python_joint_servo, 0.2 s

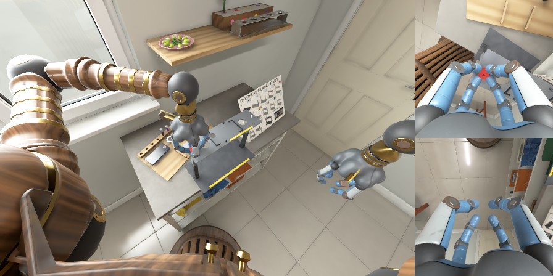R joints 91 83 -90 139 85 -95 47, 426 -410 249, 0 0 -100, 100 2 0, 38, tips 0 -29 179, 28 0 179, 0 29 178, -28 0 179. L joints 51 94 -87 141 95 -89 -57, 433 146 297, 0 0 -100, 85 53 0, 20, tips 0 20 177, 20 0 178, 0 -20 178, -19 0 178. Torso joints 437. Base. Camera 108 14 814, 60 13 -79, 21 -98 0
right.servo_j([1.587, 1.455, -1.578, 2.425, 1.485, -1.651, 0.815])
right.gripper.move(0.038)
right.move_thumb(0.000, -0.029, 0.179)
right.move_index(0.028, 0.000, 0.179)
right.move_middle(0.000, 0.029, 0.178)
right.move_ring(-0.028, 0.000, 0.179)
left.servo_j([0.890, 1.634, -1.520, 2.469, 1.651, -1.548, -1.003])
left.gripper.move(0.020)
left.move_thumb(0.000, 0.020, 0.177)
left.move_index(0.020, 0.000, 0.178)
left.move_middle(0.000, -0.020, 0.178)
left.move_ring(-0.019, 0.000, 0.178)
torso.move(0.437)
base.move(0.000, 0.000, 0.000)

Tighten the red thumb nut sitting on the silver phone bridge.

right.servo_j([1.586, 1.456, -1.577, 2.424, 1.486, -1.652, 0.815])
right.move_index(0.029, 0.000, 0.178)
right.move_middle(0.000, 0.028, 0.178)
right.move_ring(-0.028, 0.000, 0.178)
left.servo_j([0.886, 1.624, -1.518, 2.465, 1.648, -1.560, -1.404])
left.gripper.move(0.006)
left.move_thumb(0.000, 0.009, 0.171)
left.move_index(0.001, 0.000, 0.168)
left.move_middle(0.001, -0.003, 0.168)
left.move_ring(-0.001, 0.000, 0.168)
